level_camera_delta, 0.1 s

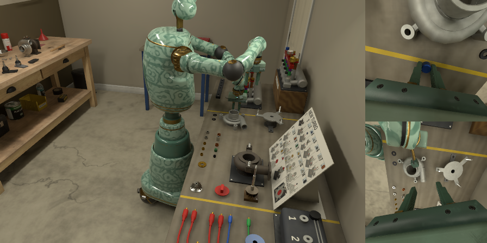R 384 590 1439, -1 100 0, 99 1 13, 50. L 344 836 1572, 0 100 0, -98 0 20, 22. Base. Camera 851, 0 50 86, 100 0 0

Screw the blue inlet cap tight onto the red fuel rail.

R500500500 L501476508500482500478 B500500500
